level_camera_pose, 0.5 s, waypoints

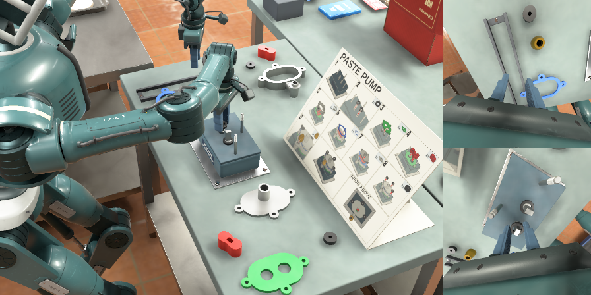R 2 944 1128, 1 100 0, -46 1 -89, 26. L -77 941 1419, 1 100 0, -10 0 -100, 36. Base. Camera 1044, 0 68 74, 100 0 0
R501736532501600500454501411026 L481735605501600500490500400036 B500500500

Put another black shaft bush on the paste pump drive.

R500741532501600500454501411000
